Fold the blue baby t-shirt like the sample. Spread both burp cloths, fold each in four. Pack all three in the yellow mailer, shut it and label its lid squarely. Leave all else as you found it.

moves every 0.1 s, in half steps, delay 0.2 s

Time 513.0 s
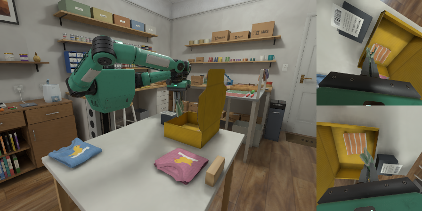C515 R533551474509598516409502542006e443481423 L540549490494598482591498458003e553507591

R579494500499514496500 L588496495497516497500e502506487
R574496497500516497500 L583496492499514498500
R566498490500516497500 L573496487500514497500
R559500486499514496500 L566500482499514496500
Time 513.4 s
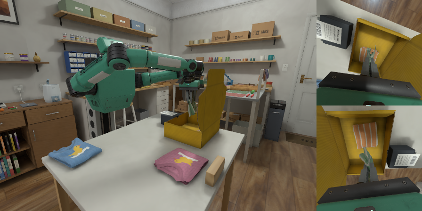C515 R551551474512598515414503551006e455486435 L560549489493598481585496448003e553509591

R555510481495512491500 L560512477496512493500
R551524479492510488500 L556526476494508490500
R541540480492508488500 L544542478491506487500e504520483
R530552482491506489500 L532554482491506487500e503522495
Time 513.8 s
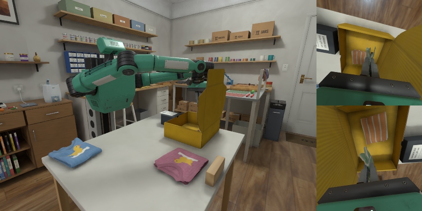C515 R564553471516598511420506559006e463493445 L575551485494598481580493441003e554511585

R513560491493502492500 L515558490e503528500
R503560497496500493500 L503560497496502495500e503528503
R499560498 L497558500497500497500
R494554500497500497500 L493556501497500497500
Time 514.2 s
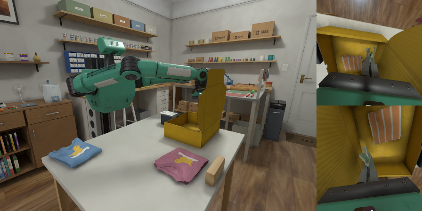C515 R570565468522597506422514561006e466499448 L581563482500597476577485438003e554515584

R487550506499500498490 L487548506
R481542511 L481542514
R473536518 L473534518
R469532522 L469532522
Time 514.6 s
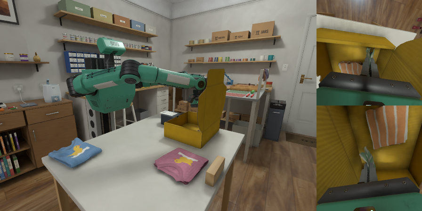C515 R569575468524597505423516561003e466503445 L581573483501597475577483439003e555521586

R469532522 L469532522
R470530521 L472530522
R472530519 L473530521
R473530518 L472528519e497506518
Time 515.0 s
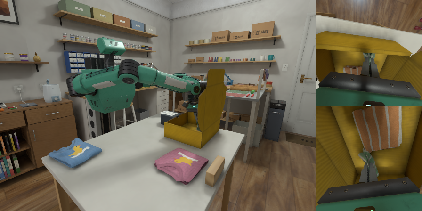C515 R563584473524597505423516561003e465503442 L575582487501597475577483439003e554524592

R472530519501500502500 L470528521501500502500
R472528519 L470528521
R475526517501500502500 L475526519503500503500
R479520516501500502500 L478520514
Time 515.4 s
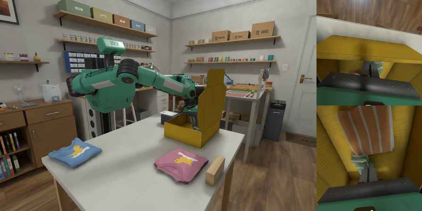C515 R558591478524597505423516562003e464502441 L569588492501597475577484439003e554525596

R487510509501500502500 L487510506
L494502502
hold
R497498500
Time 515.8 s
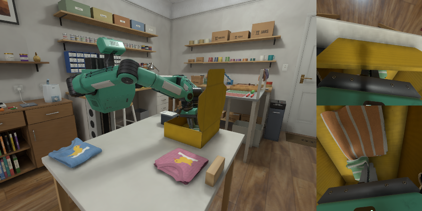C515 R555594480523597506423514562003e464503441 L566592494500597476577485438003e554527599

hold
hold
R496498498
L497496500
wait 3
R493496504503500503510 L494496502501500502510
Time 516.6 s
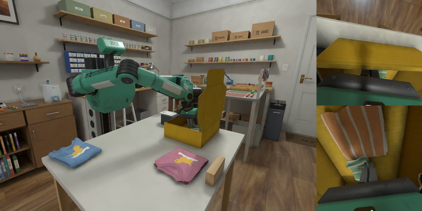C515 R555594480523597506423514562003e464503440 L566592494500597476577485439003e553527599

R490496506504500505523 L491494505504500505523
R488494508504500505500 L488494508505500506500
R485494507505500506514 L485494507505500506514
R485494507505500506500 L488494508504500505500
